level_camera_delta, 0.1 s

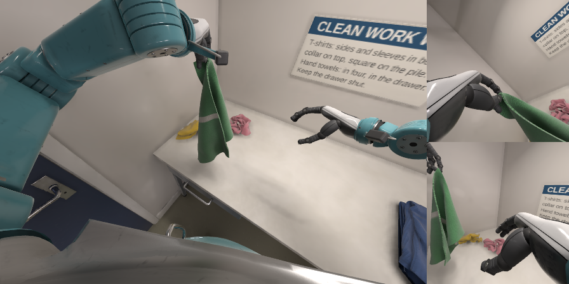R 275 324 326, -64 74 20, 0 -26 96, 70, tips 15 4 124, 21 89 125, 4 90 126. L -27 156 409, 9 87 49, -15 50 -85, 0, tips 17 -58 118, 22 -68 124, 5 -37 120. Base. Head 10 50. Camera 1536, 0 77 64, 100 0 0

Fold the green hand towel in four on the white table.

R500500500t500500500i500500500m500500500 L500500500t503482488i498519494m500501499
